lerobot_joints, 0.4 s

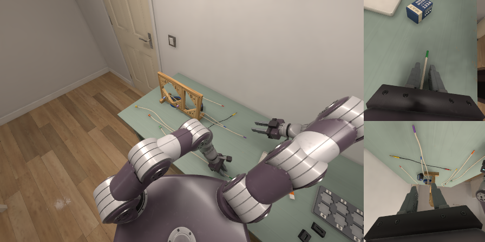R joints 56 43 7 101 -119 -61 16, 419 -417 214, 57 54 -63, -79 56 -24, 36. L joints -53 55 35 74 -91 -37 -155, 224 -250 18, -35 -54 -76, -84 55 0, 24. Torso joints 759. Base. Head 0 54. Camera 15 -4 825, 59 0 -81, 0 -100 0
{"right_j1.pos": 56.1, "right_j2.pos": 43.1, "right_j3.pos": 6.8, "right_j4.pos": 100.6, "right_j5.pos": -118.6, "right_j6.pos": -61.2, "right_j7.pos": 15.9, "right_grip.pos": 38, "left_j1.pos": -52.6, "left_j2.pos": 54.7, "left_j3.pos": 35.2, "left_j4.pos": 73.8, "left_j5.pos": -90.6, "left_j6.pos": -37.5, "left_j7.pos": -154.7, "left_grip.pos": 25, "t1.pos": 759.0, "forward.pos": 0.0, "left.pos": 0.0, "turn_left.pos": 0.0, "pan.pos": 0.0, "tilt.pos": 54.0}

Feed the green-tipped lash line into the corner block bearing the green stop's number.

{"right_j1.pos": 56.1, "right_j2.pos": 43.0, "right_j3.pos": 6.8, "right_j4.pos": 100.7, "right_j5.pos": -118.6, "right_j6.pos": -61.2, "right_j7.pos": 15.9, "right_grip.pos": 38, "left_j1.pos": -52.7, "left_j2.pos": 54.7, "left_j3.pos": 35.1, "left_j4.pos": 73.8, "left_j5.pos": -90.7, "left_j6.pos": -37.4, "left_j7.pos": -154.4, "left_grip.pos": 0, "t1.pos": 759.0, "forward.pos": -0.3, "left.pos": -0.1, "turn_left.pos": 0.0, "pan.pos": 0.0, "tilt.pos": 54.0}
